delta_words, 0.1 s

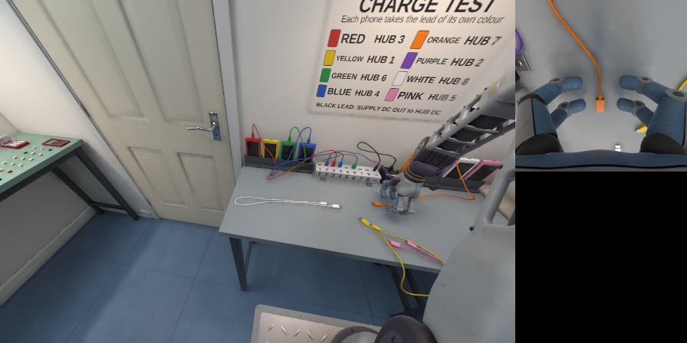R 516 547 408, 0 100 0, -20 0 -98, 46, tips 18 -31 131, 18 31 131, -18 31 131, -18 -31 131. Base. Head 9 42. Camera 1415, 0 67 74, 100 0 0

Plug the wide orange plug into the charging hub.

R up 10 open 1t500500500i500500500m500501500r500500500 B500500500 E500500
